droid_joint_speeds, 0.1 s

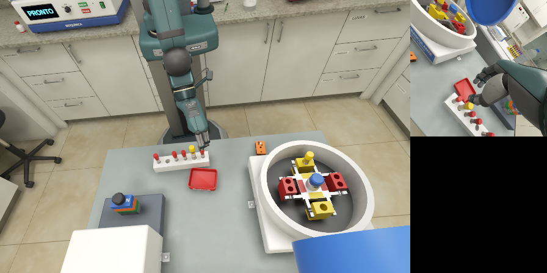R joints -6 26 131 -15 -2, 524 64 157, 1 -2 -100, 99 14 0, 29, tips 15 25 125, 24 69 125, 7 68 126. Torso joints 708. Base. Camera 900 64 669, -60 2 -80, 15 99 -8

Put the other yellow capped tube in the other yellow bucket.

[0.17, 0.15, 0.13, -0.29, 0.02, 0.70, 0.000, 0.000, 0.000, 0.000, 0.000, 0.000, 0.000, 0.000, 0.000, 0.000, 0.000, 0.000, 0.00]
